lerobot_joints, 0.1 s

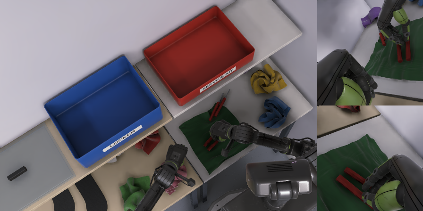R joints 11 21 -37 122 10 -83 28, 395 -70 33, -1 4 -100, 95 30 0, 0, tips 15 39 124, 21 54 126, 4 54 125, -13 55 122, -28 57 109. L joints 62 60 -90 123 47 -28 22, 405 103 89, 15 -21 -97, -55 79 -25, 0, tips 21 -44 80, 17 -48 125, 7 -44 75, -10 -40 66, -22 -38 60. Torso joints 427. Base. Camera -57 321 1932, 36 -13 -92, -55 -83 -10
{"right_j1.pos": 11.1, "right_j2.pos": 20.6, "right_j3.pos": -37.1, "right_j4.pos": 122.4, "right_j5.pos": 9.9, "right_j6.pos": -82.5, "right_j7.pos": 28.4, "right_grip.pos": 0, "right_thumb_x.pos": 14.7, "right_thumb_y.pos": 39.4, "right_thumb_z.pos": 124.0, "right_index_x.pos": 21.2, "right_index_y.pos": 54.4, "right_index_z.pos": 125.6, "right_middle_x.pos": 3.7, "right_middle_y.pos": 54.5, "right_middle_z.pos": 124.7, "right_ring_x.pos": -12.8, "right_ring_y.pos": 55.2, "right_ring_z.pos": 121.6, "right_little_x.pos": -27.7, "right_little_y.pos": 57.3, "right_little_z.pos": 109.2, "left_j1.pos": 61.8, "left_j2.pos": 60.1, "left_j3.pos": -89.7, "left_j4.pos": 122.8, "left_j5.pos": 46.7, "left_j6.pos": -27.7, "left_j7.pos": 22.3, "left_grip.pos": 0, "left_thumb_x.pos": 21.0, "left_thumb_y.pos": -44.1, "left_thumb_z.pos": 80.4, "left_index_x.pos": 17.2, "left_index_y.pos": -47.7, "left_index_z.pos": 124.5, "left_middle_x.pos": 6.5, "left_middle_y.pos": -44.0, "left_middle_z.pos": 74.6, "left_ring_x.pos": -10.2, "left_ring_y.pos": -40.0, "left_ring_z.pos": 66.0, "left_little_x.pos": -22.2, "left_little_y.pos": -38.4, "left_little_z.pos": 60.0, "t1.pos": 427.0, "forward.pos": 0.0, "left.pos": 0.0, "turn_left.pos": 0.0}

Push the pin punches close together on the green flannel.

{"right_j1.pos": 12.9, "right_j2.pos": 19.9, "right_j3.pos": -36.6, "right_j4.pos": 120.8, "right_j5.pos": 10.9, "right_j6.pos": -82.8, "right_j7.pos": 27.8, "right_grip.pos": 18, "right_thumb_x.pos": 14.7, "right_thumb_y.pos": 30.6, "right_thumb_z.pos": 125.0, "right_index_x.pos": 21.2, "right_index_y.pos": 62.4, "right_index_z.pos": 125.6, "right_middle_x.pos": 3.7, "right_middle_y.pos": 62.2, "right_middle_z.pos": 125.9, "right_ring_x.pos": -12.7, "right_ring_y.pos": 63.2, "right_ring_z.pos": 121.6, "right_little_x.pos": -27.7, "right_little_y.pos": 63.9, "right_little_z.pos": 109.3, "left_j1.pos": 61.8, "left_j2.pos": 60.1, "left_j3.pos": -89.7, "left_j4.pos": 122.8, "left_j5.pos": 46.7, "left_j6.pos": -27.7, "left_j7.pos": 22.3, "left_grip.pos": 0, "left_thumb_x.pos": 21.5, "left_thumb_y.pos": -43.9, "left_thumb_z.pos": 80.4, "left_index_x.pos": 17.1, "left_index_y.pos": -48.6, "left_index_z.pos": 125.0, "left_middle_x.pos": 5.7, "left_middle_y.pos": -43.2, "left_middle_z.pos": 75.4, "left_ring_x.pos": -10.2, "left_ring_y.pos": -40.0, "left_ring_z.pos": 65.9, "left_little_x.pos": -22.1, "left_little_y.pos": -38.4, "left_little_z.pos": 59.9, "t1.pos": 427.0, "forward.pos": 0.0, "left.pos": -0.1, "turn_left.pos": 0.0}
